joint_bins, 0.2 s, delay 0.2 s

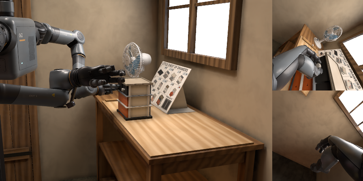R joints -1 73 -33 128 -52 -72 21, 518 -356 1098, 52 -84 12, 83 53 15, 50, tips 17 14 124, 27 80 125, 6 80 125, -13 40 67. L joints 58 72 -118 118 -2 -108 -104, 487 398 923, 95 31 -1, 30 -90 30, 11, tips 17 -31 124, 25 -59 124, 6 -57 125, -14 -43 56. Torso joints 675. Base. Camera 590 -1274 1262, 1 98 -21, 100 0 1

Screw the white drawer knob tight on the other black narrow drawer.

128 128 128 128 128 128 128 133 128 128 128 128 128 128 128 128 128 128 128 128 128 128 128 128 128 128 128 32 129 136 130 128 124 129 128 124 130 128 128 128 128 128 128 128
